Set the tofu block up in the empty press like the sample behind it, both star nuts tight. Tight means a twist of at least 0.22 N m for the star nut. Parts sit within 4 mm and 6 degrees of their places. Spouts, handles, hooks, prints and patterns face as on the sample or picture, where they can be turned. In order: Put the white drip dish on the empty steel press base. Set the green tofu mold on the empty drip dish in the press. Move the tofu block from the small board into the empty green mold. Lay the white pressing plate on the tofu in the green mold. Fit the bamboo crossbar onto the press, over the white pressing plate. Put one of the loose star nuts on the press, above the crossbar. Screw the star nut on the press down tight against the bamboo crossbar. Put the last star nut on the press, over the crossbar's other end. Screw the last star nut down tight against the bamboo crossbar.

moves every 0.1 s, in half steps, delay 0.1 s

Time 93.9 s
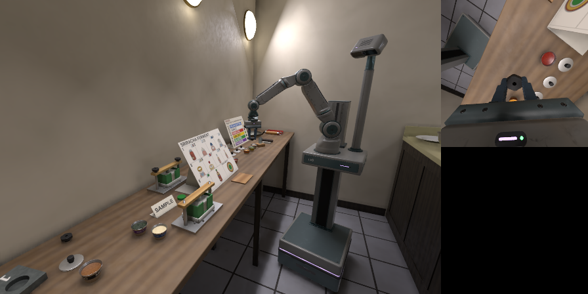C516 R552588599500600501403500478030e629487599

R466496392498472500500
R466496390498470500500
R466494390500470502500
R468496392500470500500
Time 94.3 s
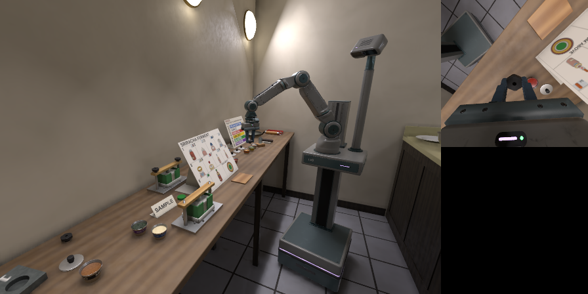C516 R544587576500600500409500458030e623491592

R468496390500470500500
R466496392500470500500
R466496390500470500500
R466496392498470500500
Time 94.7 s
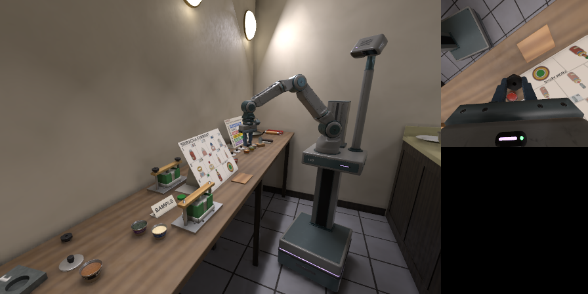C516 R538586553500600500421500439030e615498583

R469496398498472502500
R471496408500476502500
R479496431500482502500
R487498457500488500500
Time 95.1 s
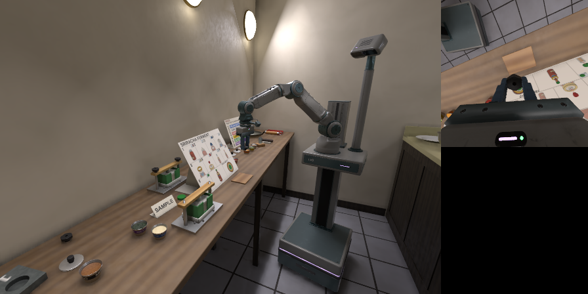C516 R532586534499600500433500426030e608507574

R493498482
R498500494
hold
hold
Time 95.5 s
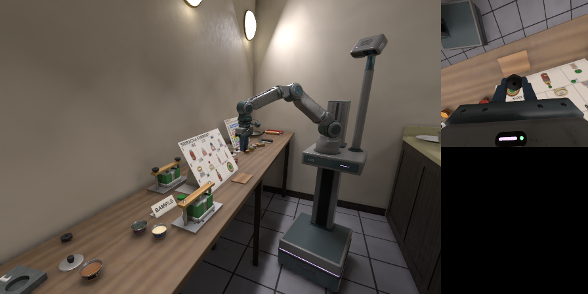C516 R531586531500600500435500424030e607509572

B501500500
B506500501
B517500502
B529500503
B541500504
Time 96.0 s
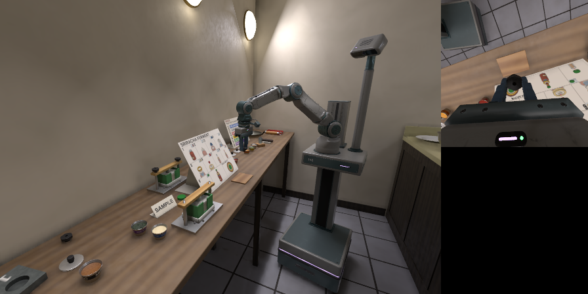C516 R528585528499600500435499424030e603509567

B551500505
B559500506
B564501507
B567501507
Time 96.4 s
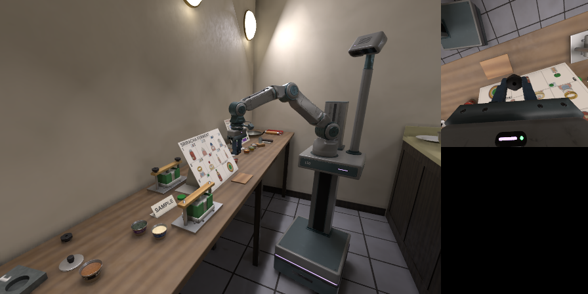C516 R515586509499600500436500423030e589509547

B567501506
B566500504
B562500504
B556500505
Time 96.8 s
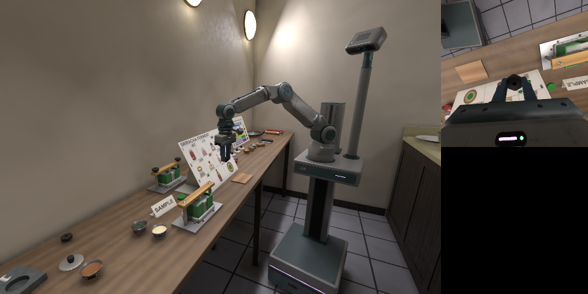C516 R500586484500600500437500422030e573509524

B547500505
B537500504
R502498502 B525500502
B513500502
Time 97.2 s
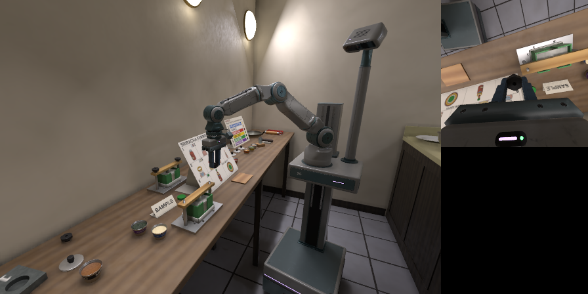C516 R489586467500600500438500422030e563509510

hold
hold
hold
hold
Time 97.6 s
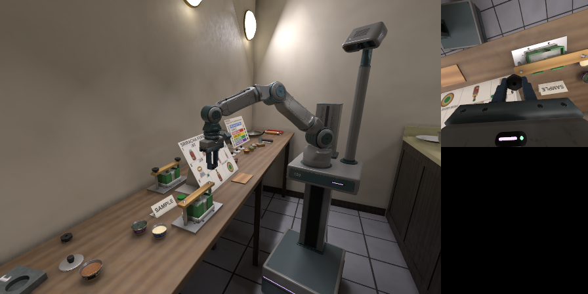C516 R489586465499600500438500421030e563509509

hold
hold
R489500491
R479504481
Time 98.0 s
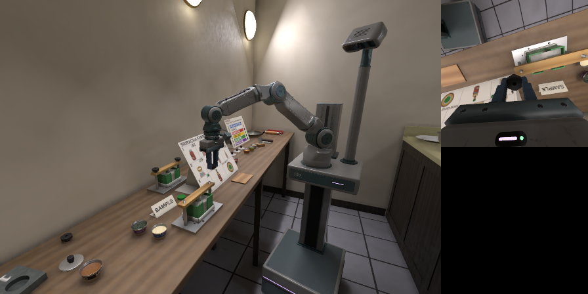C516 R489586465499600500438500421030e562510509

R478516479
R487526489
R494520496
R498508498
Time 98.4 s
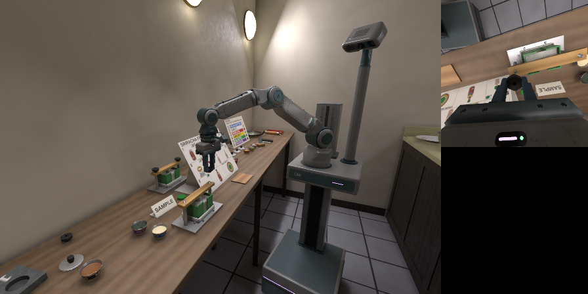C516 R485589462500600500438500421030e559515506

hold
hold
hold
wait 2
R500514500
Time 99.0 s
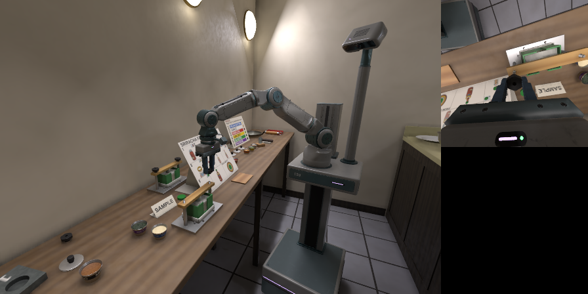C516 R485590461499600500438500421030e559515506

R500528502
R500536504
R498530504
R500518502
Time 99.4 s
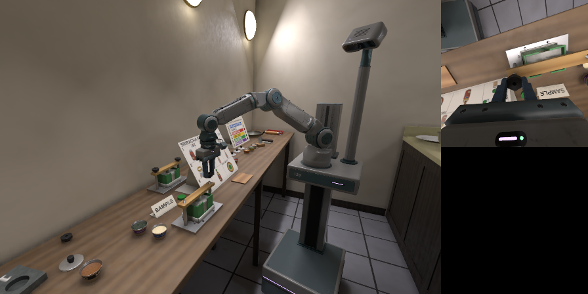C516 R485596462500600500438500421030e558516506

hold
hold
R500500502
hold
R498504502
